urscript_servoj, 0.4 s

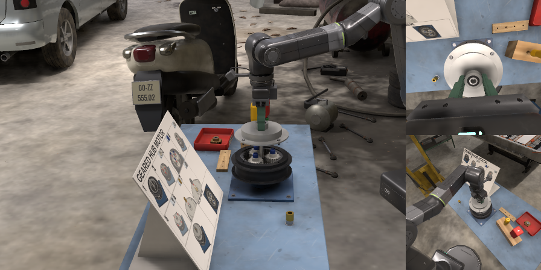R joints 3 33 66 0 82 20, 596 -95 206, 0 0 -100, -39 -92 0, 39. Torso joints 412. Base. Camera 1152 1338 806, -24 -89 -38, -96 27 -4
servoj([0.0553, 0.5687, 1.1441, -0.0001, 1.4288, 0.3498])
rq_move(163)
set_torso([0.412])
set_base([0.000, 0.000, 0.0000])

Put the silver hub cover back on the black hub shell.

servoj([0.0549, 0.5811, 1.1765, -0.0003, 1.3838, 0.3503])
rq_move(187)
set_base([0.000, 0.000, 0.0002])
